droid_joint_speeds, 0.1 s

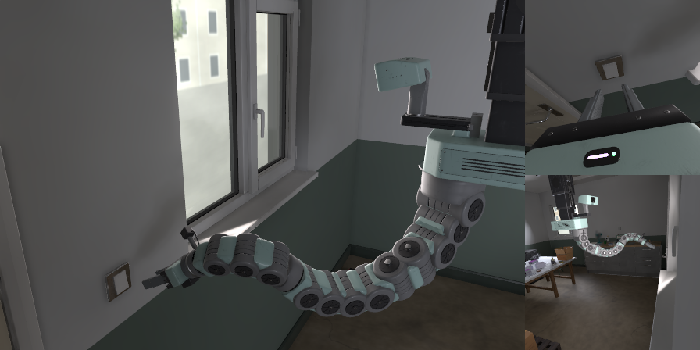R joints -61 20 12 19 -24 -30 33, 775 428 1242, 86 2 -51, 2 -100 -1, 42. Torso joints 386. Base. Camera 49 1137 1867, 46 -83 -32, -88 -48 0

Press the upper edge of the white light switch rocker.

[0.03, -0.02, -0.01, 0.02, 0.04, 0.00, -0.01, 0.36, 0.000, 0.000, 0.000, 0.00]
